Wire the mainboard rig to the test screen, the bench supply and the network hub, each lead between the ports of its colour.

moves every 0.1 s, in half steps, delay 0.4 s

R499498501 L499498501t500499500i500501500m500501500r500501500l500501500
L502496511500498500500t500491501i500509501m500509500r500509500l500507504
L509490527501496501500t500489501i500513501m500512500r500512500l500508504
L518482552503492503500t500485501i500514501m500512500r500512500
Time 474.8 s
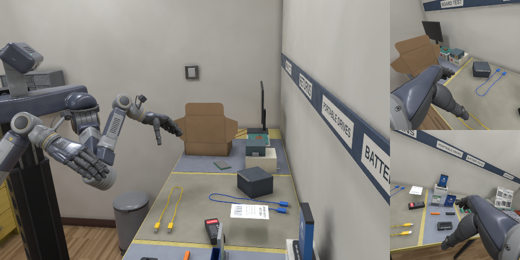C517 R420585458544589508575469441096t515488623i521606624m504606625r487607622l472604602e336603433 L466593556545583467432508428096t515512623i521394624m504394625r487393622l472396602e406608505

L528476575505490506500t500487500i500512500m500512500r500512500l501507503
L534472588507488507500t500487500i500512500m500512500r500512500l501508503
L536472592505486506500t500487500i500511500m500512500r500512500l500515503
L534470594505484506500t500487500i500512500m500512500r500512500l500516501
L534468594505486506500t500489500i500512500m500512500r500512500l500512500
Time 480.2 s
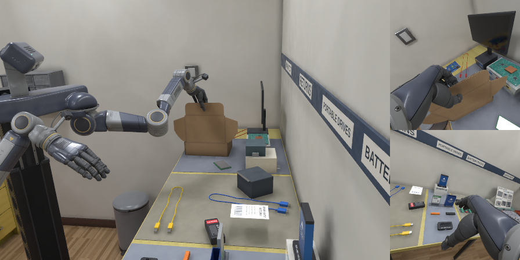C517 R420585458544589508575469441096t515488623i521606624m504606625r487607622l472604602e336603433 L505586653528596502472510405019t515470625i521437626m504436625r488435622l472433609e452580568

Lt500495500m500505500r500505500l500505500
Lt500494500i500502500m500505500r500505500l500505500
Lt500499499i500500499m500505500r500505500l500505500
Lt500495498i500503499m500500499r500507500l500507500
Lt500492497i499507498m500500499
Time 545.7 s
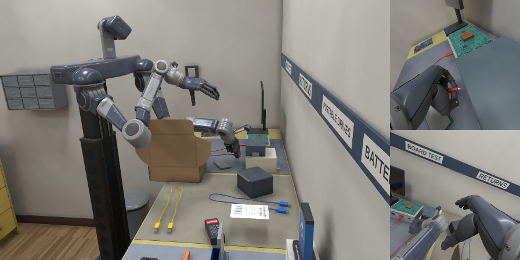C517 R505562591538589524591469473096t515488623i521606624m504606625r487607622l472604602e436581537 L545646622525597498489501401001t513466607i519445610m506455562r489457555l478458550e459603632

L482526552498490483500t504487494r501500500
L492548527500494492500
L495548510
L497536503
L499522501r499500500
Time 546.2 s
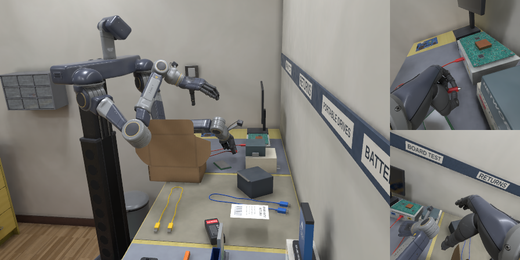C517 R505562591538589524591469473096t515488623i521606624m504606625r487607622l472604602e436581537 L542645634538592499496500400001t513466607i519445610m506455562r489457555l478458550e451611637

L499510501
hold
L497502500t504485492i503515490
Lt504483491i503517489
Lt505481489i504519486
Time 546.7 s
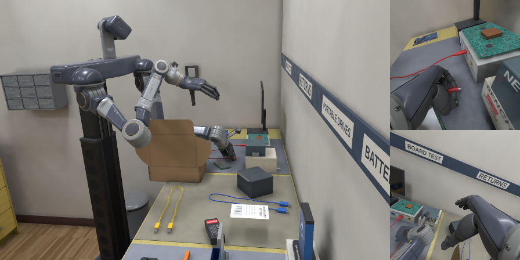C517 R505562591538589524591469473096t515488623i521606624m504606625r487607622l472604602e436581537 L542655636540592500498501400001t512466607i519445610m506455562r490457556l478458550e448614641

Lt505479488i505520485
Lt506477486i505522483
L499498501i505523482
hold
hold
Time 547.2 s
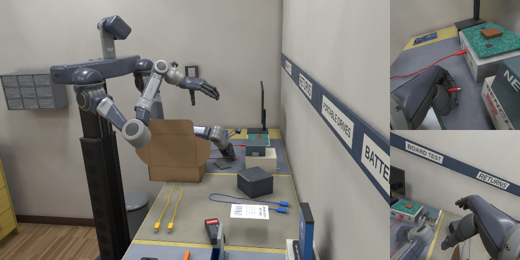C517 R505562591538589524591469473096t515488623i521606624m504606625r487607622l472604602e436581537 L542655636540591500498501400001t512466607i519445609m506455562r490457556l478458550e449614641

hold
Lt506480489i504519486
Lt503491496i501509495
Lt502501500i500499500
Lt502503500i500498500
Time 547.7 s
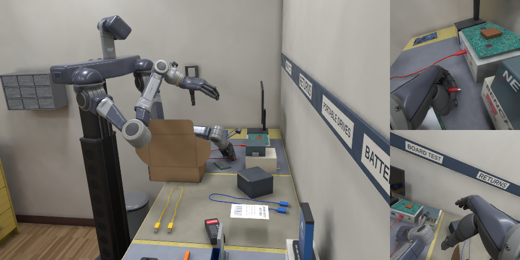C517 R505562591538589524591469473096t515488623i521606624m504606625r487607622l472604602e436581537 L542655636540592500498501400000t510465606i519446609m506455562r490457556l478458550e449614641

Lt502504501i500497500
Lt501505502i500497500
Lt503510500i499487498m500501504r500502504l501502502
Lt506513501i499487498m500502507r500501503l501502505
Lt508512500i499492498m500501508r500502507l500501504
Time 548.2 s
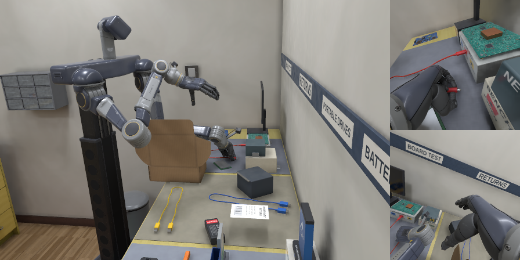C517 R505562591538589524591469473096t515488623i521606624m504606625r487607622l472604602e436581537 L542655636540592500498501400003t509467606i519444610m506455562r490457556l478458550e449614641

Lt505504500m500501507r500500504l500501506
Lt502497500m500500505r500500504l500501504
Lt500493499i500501500r500500502l501501504
Lt500494500m500500502r500500502
hold
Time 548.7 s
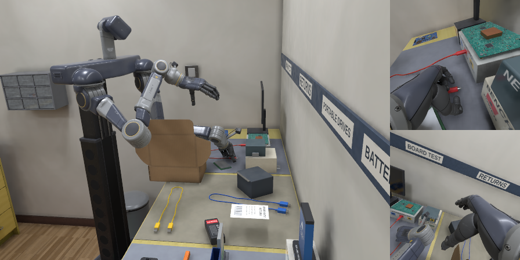C517 R505562591538589524591469473096t515488623i521606624m504606625r487607622l472604602e436581537 L542655636540592500498501400022t516480607i517431608m506456570r490459561l478460554e449614641

Lr500501501
Lr500501501
hold
Lr500501501
hold
hold
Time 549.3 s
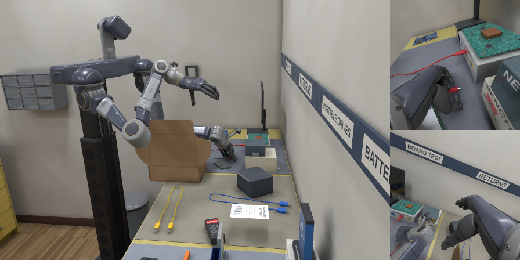C517 R505562591538589524591469473096t515488623i521606624m504606625r487607622l472604602e436581537 L542655636540592500498501400014t517473607i517432608m506457574r490459565l479461559e449614641

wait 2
L496500501500506500500t501499499i500501499
L493502501499512499500t501494498i501506498m500500498r500500499l500500499
L490502501499518499500t500497499i500503499m500499500r500499500l500500501
L490502501500522500500t501492498i501507498m500500498r500499498l500500498
L493502501500518500500t500502501i500498501m500500502r500500501l500500501
L496506501500510500500
L497504503500504500500i499496502
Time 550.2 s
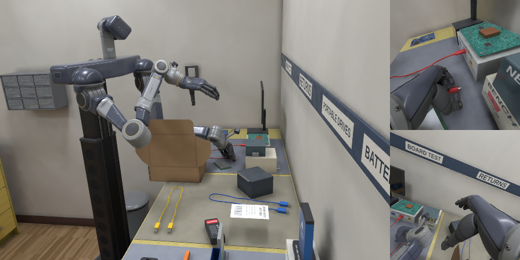C517 R505562591538589524591469473096t515488623i521606624m504606625r487607622l472604602e436581537 L541656636541591497492500400010t518471606i518435606m506457573r490460565l479461559e447615642

L497502500500502500500
Lt499503501
hold
Lt499503502
Lt499498501i500504500
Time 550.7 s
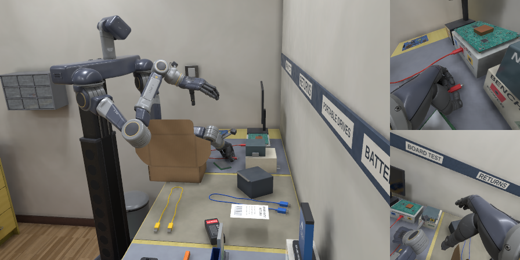C517 R505562591538589524591469473096t515488623i521606624m504606625r487607622l472604602e436581537 L540656636540591492480500402009t518470605i518435607m506457574r490460566l478461560e443618646

L499502501t499497501
L499500501i501505500
Lt500497500i501505500
Lt500497500i501505500
Lt500497500i500505500
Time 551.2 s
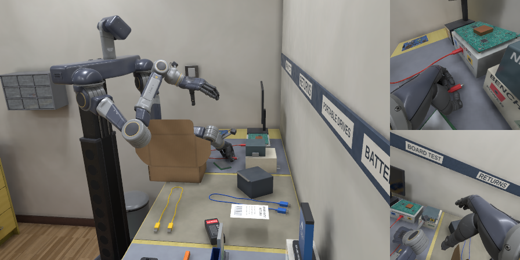C517 R505562591538589524591469473096t515488623i521606624m504606625r487607622l472604602e436581537 L540656636540591492480500402008t518470606i518437608m506457575r490460566l478461560e443618646

Lt500497500i499500500
Lt500500499i500501499m500500499r500500499
Lt500498498i501503498m500500497r500500497l501499498
Lt500497497i501505497
Lt499498499i500503499m500500497r500500497l501499497
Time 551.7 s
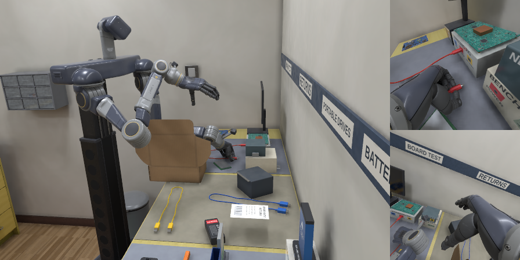C517 R505562591538589524591469473096t515488623i521606624m504606625r487607622l472604602e436581537 L540656636540591492480500402003t518467607i518442608m506457575r490460566l478461560e443618646

Lm500500497r500500497
Lm500500497l500500498
Lm500500497r500499498l500500498
hold
Li501504499
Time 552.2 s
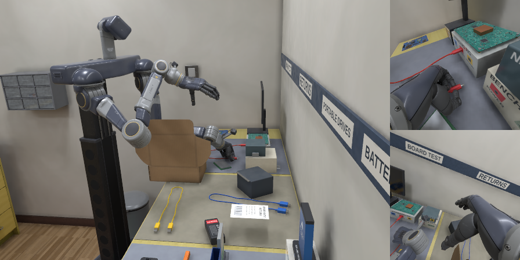C517 R505562591538589524591469473096t515488623i521606624m504606625r487607622l472604602e436581537 L540656636540591492480500402002t518466605i518442607m507457571r490460563l479460557e443618646

L499496501t500495498i501506497r500499499l500500499
L499488501t501492496i502509495m500499498r500499498l500499498
L497474500i502509495m500500497r500499497
L496460498t501491496i502510495l501499498
L495442494m500500497r500499498l500499498
L488428487m500499498r500499498
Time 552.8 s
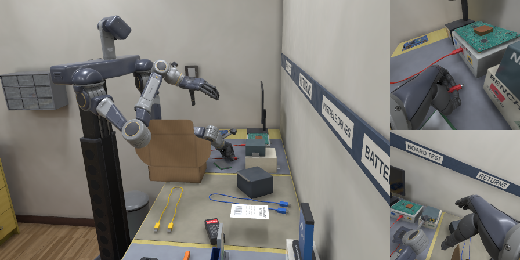C517 R505562591538589524591469473096t515488623i521606624m504606625r487607622l472604602e436581537 L540656636540592492480501402002t518466606i519443608m507457568r490459561l479460555e443618646

L474424469501500501500
L465436456
L470492452503500503500t502489495i502511494
L485548457t502487493i502513492
L503556473500500503500m500499499l500500499
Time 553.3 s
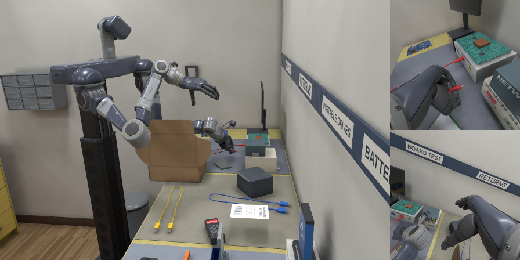C517 R505562591538589524591469473096t515488623i521606624m504606625r487607622l472604602e436581537 L539643635540591492480500402001t518466606i519443608m507456564r490457557l478458552e443617644

L513538491499500501500t502491496i497509495r499499499
L511518500t502489494i500511493
Lt502491496i501509495
hold
hold
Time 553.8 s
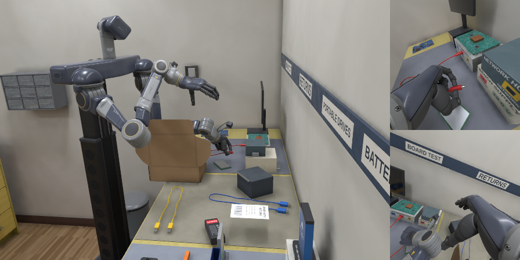C517 R505562591538589524591469473096t515488623i521606624m504606625r487607622l472604602e436581537 L534644623538592494480501402001t517466606i521444608m507455563r490457556l478458551e443615640

hold
hold
L506500500500498500500
L513498499500496500500
L521498497500494500500
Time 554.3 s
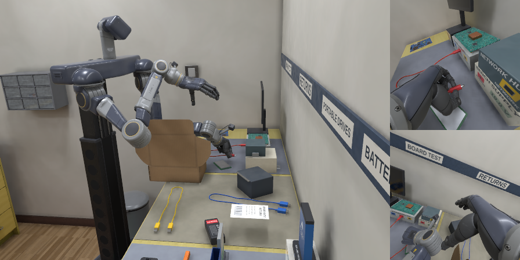C517 R505562591538589524591469473096t515488623i521606624m504606625r487607622l472604602e436581537 L535646623538592493480501402002t518466606i519444608m507454562r489456556l478458550e444615640

L531498496500492500500
L536498494500490500500
L534498496500492500500
L523498498500496500500
L513498499
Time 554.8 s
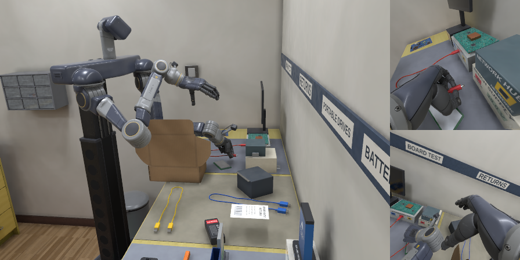C517 R505562591538589524591469473096t515488623i521606624m504606625r487607622l472604602e436581537 L538646623538593494483501401002t518466606i519444608m507454562r489456556l478458550e447613638

L508498500
L508498500
L507498499
L506498500
L503498500
